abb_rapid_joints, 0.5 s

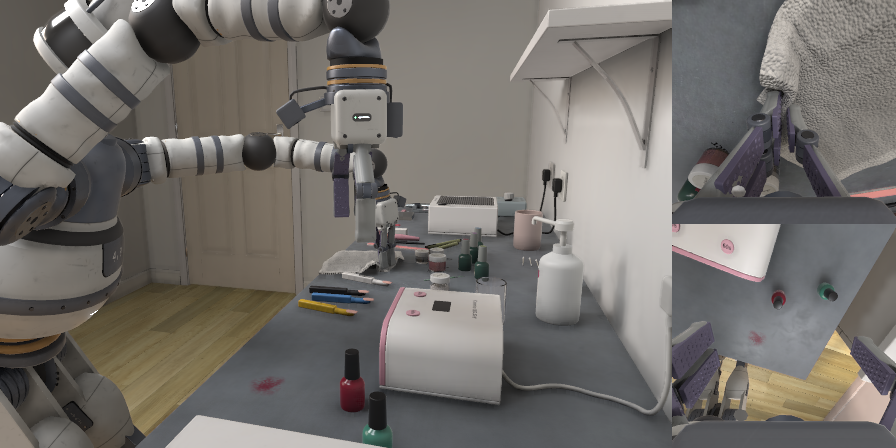R joints 160 -16 -46 75 38 -84 -37, 469 -305 978, 0 0 -100, 0 -100 0, 120. L joints 116 29 75 51 -84 -76 -122, 599 272 771, 14 4 -99, -57 82 -5, 4. Torso joints 386. Camera 408 -841 1096, 7 98 -21, 100 -7 -2
T_ROB_R: MoveAbsJ [160.2,-16.1,-45.5,75.0,38.2,-83.5,-36.5], vmax, fine, tool0;
T_ROB_R: g_MoveTo 120.0;
T_ROB_L: MoveAbsJ [115.7,28.7,75.3,51.2,-83.8,-76.2,-122.4], vmax, fine, tool0;
T_ROB_L: g_MoveTo 4.4;
Set_torso [385.6];

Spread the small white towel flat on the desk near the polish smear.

T_ROB_R: MoveAbsJ [161.5,-16.4,-45.0,77.3,38.7,-82.0,-38.4], vmax, fine, tool0;
T_ROB_R: g_MoveTo 80.0;
T_ROB_L: MoveAbsJ [116.8,30.7,74.7,55.0,-84.4,-75.8,-120.4], vmax, fine, tool0;
T_ROB_L: g_MoveTo 4.2;
